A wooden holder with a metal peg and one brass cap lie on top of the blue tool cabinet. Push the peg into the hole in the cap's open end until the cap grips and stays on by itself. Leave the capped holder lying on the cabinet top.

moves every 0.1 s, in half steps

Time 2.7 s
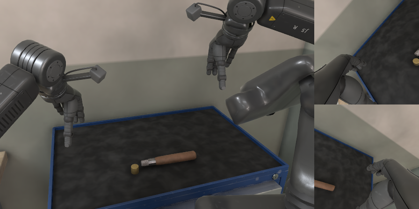C525 R539555415500600500496500600096t515488623i521606624m504606625r487607622l472604602e614533373 L449583393500600500504500400096t515512623i521394624m504394625r487393622l472396602e417574311

R503498500 L503498500
Lm500502500
Li498500500m500519499r500511501l500502501
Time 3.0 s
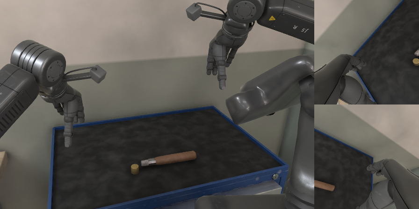C525 R539555415500600500496500600096t515488623i521606624m504606625r487607622l472604602e614533373 L449583393500600500504500400096t515512623i521394624m504395625r487393622l472396602e418574311

Li496500500m500544485r500542494l502524507
Li495500500m501555462r502563467l506554496
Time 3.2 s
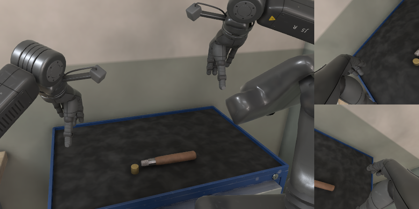C525 R539555415500600500496500600096t515488623i521606624m504606625r487607622l472604602e614533373 L449583393500600500504500400086t515512623i518395624m504427618r487422620l473410608e418574311

Lm502541456r503551448l507561468
Li498500500m502518469l505539455
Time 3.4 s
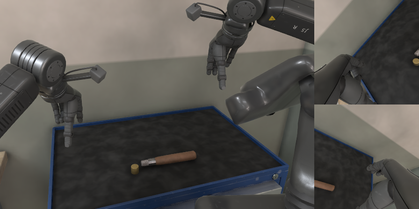C525 R539555415500600500496500600096t515488623i521606624m504606625r487607622l472604602e614533373 L449583393500600500504500400072t515512623i516396624m505454585r490459581l478458587e418574311

Lm501504487l501511465
Lm501501493l500499483
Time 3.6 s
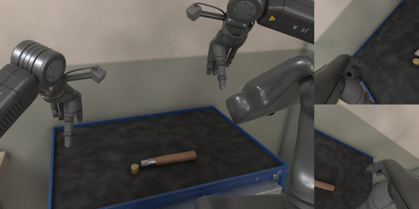C525 R539555415500600500496500600096t515488623i521606624m504606625r487607622l472604602e614533373 L449583393500600500504500400072t515512623i516395624m506456579r490460571l478461564e418574311

Lm500500495r500500495
Ll501500497
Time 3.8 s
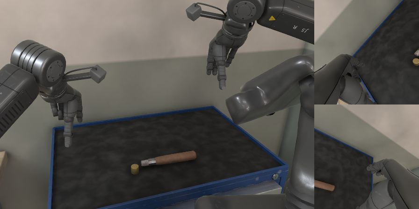C525 R539555415500600500496500600096t515488623i521606624m504606625r487607622l472604602e614533373 L449583393500600500504500400072t515512623i516395624m506456575r490460568l478461561e418574311

Ri501500500r500489501l500498501
Ri502500500m501500500r500458494l502476507
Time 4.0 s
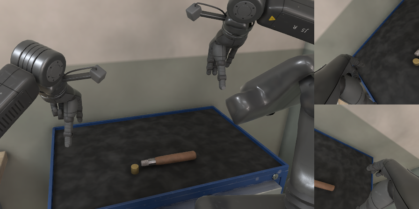C525 R539555415500600500496500600096t515488623i521606624m504606625r487604622l472604603e614533373 L449583393500600500504500400072t515512623i516395624m506456574r490460567l479461560e418574311

Ri502500500m502500500r502437467l506446496
Rm502500500r503449447l507439468
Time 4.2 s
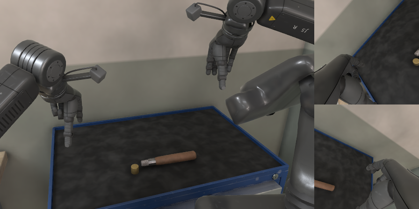C525 R539555415500600500496500600096t515488623i523605624m505606625r488563614l474577609e614533373 L449583393500600500504500400072t515512623i516395624m506456574r490460567l479461560e418574311

Rr502476456l505461455
Rr501496479l501489465
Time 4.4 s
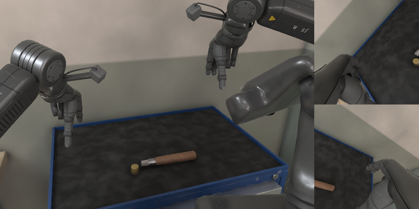C525 R539555415500600500496500600096t515488623i523606624m506606625r490539572l479538570e614533373 L449583393500600500504500400072t515512623i516395624m506456574r490460567l479461560e418574311

Rl500501483
Ri501498501r500501495
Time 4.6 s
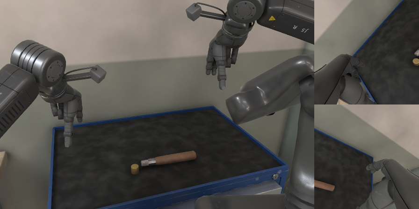C525 R539555415500600500496500600096t515488623i523606624m506606625r490539570l478539563e614533373 L449583393500600500504500400072t515512623i516395624m506456574r490460567l479461560e418574311

R496510499t500506501i500491501m500494500r500501496l501500497 L499504502500504497500t500494501i500505501
R486526498500496500500t500511501i500486501m500488500 L494512508500512494500t500489501i500511501
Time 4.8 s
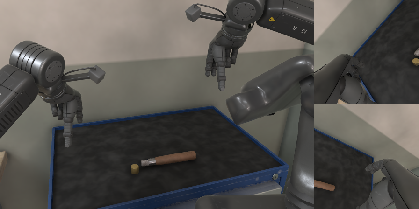C525 R539556415500600500496500600096t515489623i524602625m506605625r490540567l479539560e614533374 L449583393501600500503500400070t515511623i516396624m506456574r490460567l479461560e417575311

R472550499500494500500t500511501i500488500m500488500 L487526515498522490500t500489501i500511501
R459570502500492500500t500512500i500490500m500488500 L482536521498530487500t500488500i500512500
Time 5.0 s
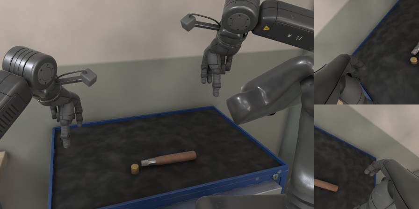C525 R536560414500600500494500600081t515498624i523592626m506596625r490540566l479539560e613534375 L448585395504600499496499400057t515502624i516405625m506456574r490460567l479461560e416579312

R451584503500490500500t500513500i500489500m500488500 L478544523497534485500t500487500i500513500
R448586503500490500500t500513500i500489500m500488500 L478544523496534483500t500487500i500513500
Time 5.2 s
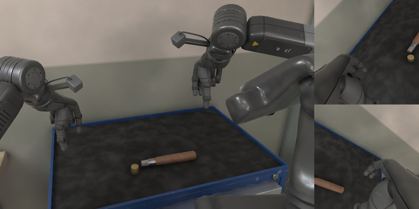C525 R530571415501600500489500599063t515507624i523584626m506587625r490540566l479539560e611537378 L445592398511599497481499402043t515493624i516415625m506456574r490460567l479461560e415585314

R449588501500490500500t500512500i500491500m500488500 L479542524496534486500t500487500i500513500
R450588500500490503500t500505500i500499500m500498500r500500499l500500499 L481540523496534486500t500488500i500512500
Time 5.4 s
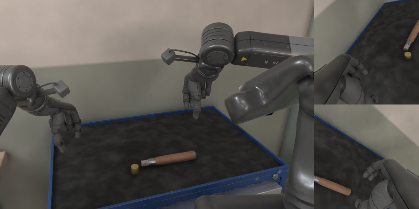C525 R525578415501600500487500599053t515512624i523579626m506581625r490540566l479539560e608540381 L444595400514599494472498404035t515487624i516420625m506456574r490460567l479461560e415587315

R449590498500490503500t500499500i500498500m500499500 L483536520498530487500t500490500i500505500
R449588501500490500500t500498500m500499500e456530521 L486528517499524489500t500498500i500504500
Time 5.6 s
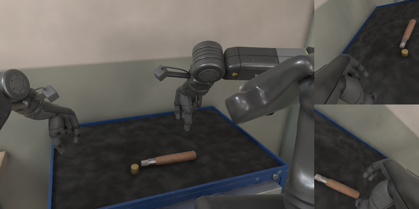C525 R519590415500600500483500598052t515513624i523579626m506581625r490540566l479539559e604544384 L441600402519598491460499409023t515479624i516426625m506456574r490460567l479461560e415585316

R450584500500490500500t500505499i500496499m500495499e455532519 L491520511499516492500t500498500
R453576500500490500500t500503500i500499500m500497500l500500501e458548527 L495510506500510494500t500500499
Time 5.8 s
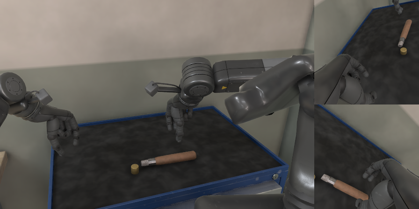C525 R513599416501600500479500598047t515515624i523577625m506578625r490540566l479539559e600547386 L440602403521597489455500411023t515480624i516428625m506456574r490460567l479461560e416583316

R464562499502492501500t500504500i500498500m500498500e467552530 L499504502t500493499i500507499m500500498r500499498l500500498
R473548498502494501500t500500501i500501500 Lt500499500i500501500m500501500r500500499l500500499
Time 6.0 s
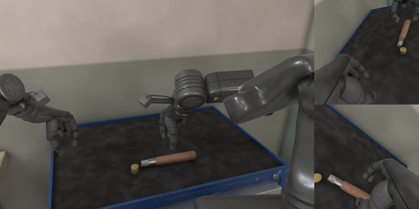C525 R509605416500600500476500597045t515517624i523576625m506577625r490540566l479539560e596552389 L440602404522597489454500411018t515477624i516431625m506456573r490460565l479461559e416582317

R483532499 Lt500494499i500506499m500500499r500500499l500500499
R490518499500498500500e485520508 Lt500502501i499497501m500500501r500500501l500500501
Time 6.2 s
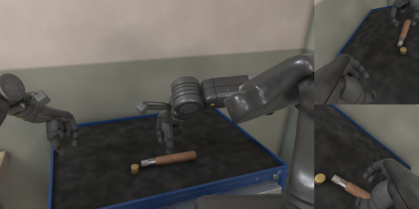C525 R508608416500600500475500597046t515516625i523577625m506577625r490540566l479539560e594555390 L440602404522597489454500411016t515475624i516432625m506457573r490460565l479461559e416582317

R496506499m500501500e491518508
hold
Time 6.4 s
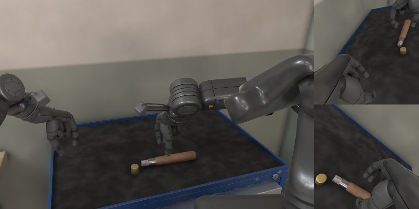C525 R507609416501600500475500597046t515516625i523577625m506577625r490540566l479539560e594557391 L440602404522597489454500411020t515477624i515429626m506457574r490460566l479461559e416583317

Rr500500501 Lt500501500i500499500
hold
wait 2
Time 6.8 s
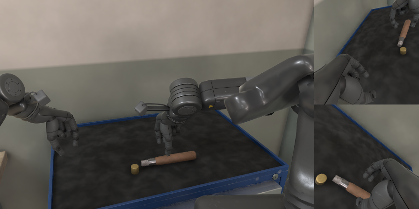C525 R507609416500600500475500597046t515516625i523577625m506578625r490540566l479539560e593557391 L440602404522597489454500411021t515478624i515429626m506456574r490460566l479461560e416583317

hold
R505496497 L504496498
L505494497
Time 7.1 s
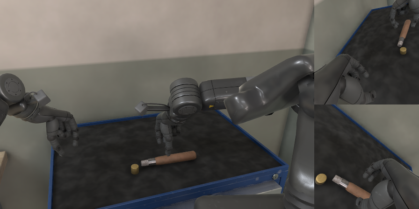C525 R507609416500600500475500597046t515516625i523577625m506578625r490540566l479539560e594557391 L440602404522597489454500411021t515478624i515429626m506456574r490460566l479461560e416583317

hold
hold
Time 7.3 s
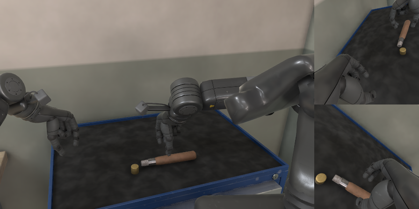C525 R507609416500600500475500597046t515516625i523577625m506578625r490540566l479539560e594557391 L440602403522597489454500411021t515478624i515429626m506456574r490460566l479461560e416582316

hold
R501516498t500502499i500498500m500498500
R501536498t500506499r500500499l500500499e494528513
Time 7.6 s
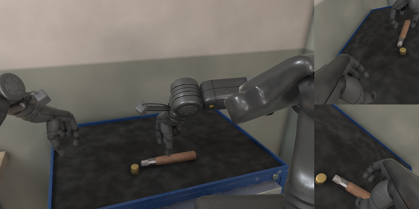C525 R507610416500600500475500597045t515517625i523577625m506577625r490540566l479539560e594557392 L440602403522597489454500411021t515478624i515429626m506456574r490460566l479461560e416582316

R501546498t500503500e491536516
R502540501t500503500i500499500m500498500e496540517
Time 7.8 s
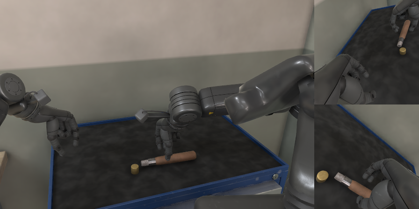C525 R507615416500600500475500597040t515520624i523576625m506576625r490540566l478539559e594561393 L440602403522597489454500411021t515478624i515429626m506456574r490460566l479461560e416583316

R503532500t501511498i500494499m500494498r500501498l501500498e497538516
R503526497t500501500i501500500m500499500r500500501l501500500e497534513
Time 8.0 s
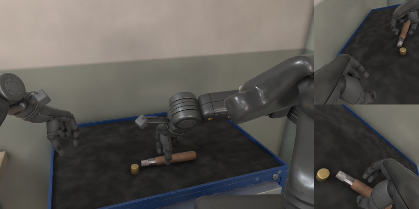C525 R507618416501600500475500597036t515523624i523574625m506574625r490540565l479539559e594565395 L440602403522597489454500411021t515478624i515429626m506456574r490460566l479461560e416583316

Rt500507499i500496500m500496500r500500499l500500499
R501504498t499494501i500501501m500501501r500500501l500500501
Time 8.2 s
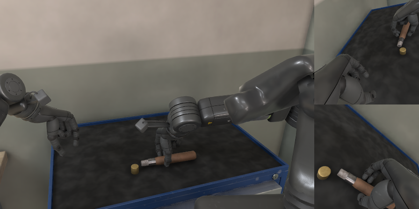C525 R507621416500600500475500597033t516525624i524573625m506573625r490540565l479539559e593567396 L440602403522597489454500411021t515478624i515429626m506456574r490460566l479461560e416583317

R501496498r500500501l500500501
Rt500499500i500499500m500498500
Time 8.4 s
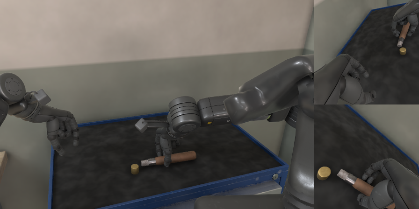C525 R507620416500600500475500597035t515523624i524573625m506572625r490540565l479539559e593567396 L440602403522597489454500411021t515478624i515429626m506456574r490460566l479461560e416583317

Rt500504500i500495500m500496500
Rm500496500
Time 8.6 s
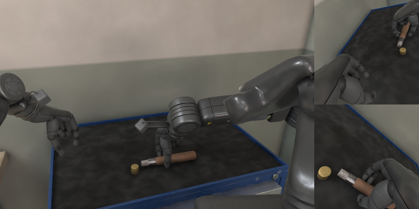C525 R507620416500600500475500597032t515524624i524571625m506570625r490540566l479539560e593567396 L440602403522597489454500411021t515478624i515429626m506456574r490460566l479461560e416583317

Rt500504500i500495500m500496500
Rt500503500i500495500m500496500
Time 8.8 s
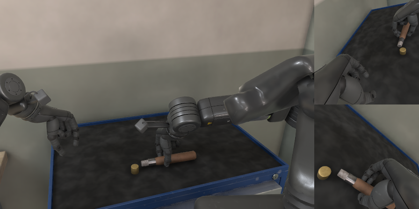C525 R507620416500600500475500597026t515527624i524568625m506568625r490540566l479539560e593567396 L440602403522597489454500411021t515478624i515429626m506456574r490460566l479461560e416583317

Rt500503500i500495500m500496500
Rt500503500i500495500m500495500
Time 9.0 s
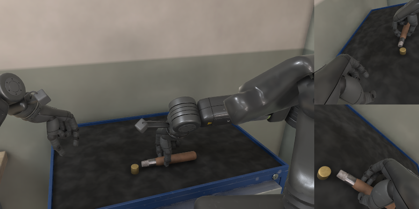C525 R507620416500600500475500597023t515527624i524565626m506566625r490540566l479539560e593567396 L440602403522597489454500411021t515478624i515429626m506456574r490460566l479461560e416583317

Rt500503499i500498499m500498499
Rt501515496i499493498m500494498r500500498l500500498
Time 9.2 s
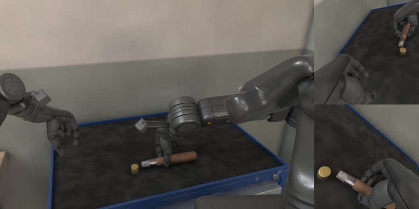C525 R507620416500600500475500597022t515527625i524564626m506565625r490540566l479539560e593567396 L440602403522597489454500411021t515478624i515429626m506456574r490460566l479461560e416583317

Rt502525491i498489496m500490495r500500497
Rt503528490i498487496m500488495l501500497
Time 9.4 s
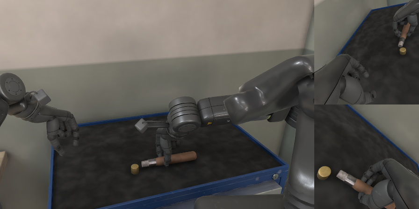C525 R507620416500600500475500597020t515529624i524564625m506565625r490540565l479539558e593567396 L440602403522597489454500411021t515478624i515429626m506456574r490460566l479461560e416583317

Ri498486495m499487495r500500497
Rr500500497l501501497
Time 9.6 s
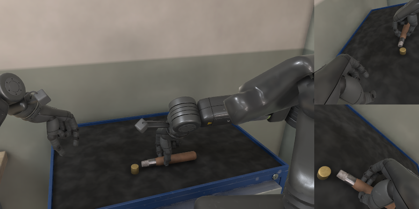C525 R507620416500600500475500597019t515530624i524564625m506564625r490540562l479539556e593567396 L440602403522597489454500411021t515478624i515429626m506456574r490460566l479461560e416583317

Rr500500497
Rr500500497l500500498
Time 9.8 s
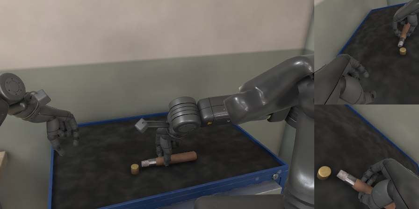C525 R507620416500600500475500597019t515529624i524563625m505564625r490540561l479540555e593567396 L440602403522597489454500411021t515478624i515429626m506456574r490460566l479461560e416583317

Rt503527490m500488495r500500497l500500498
R503488500499500504500
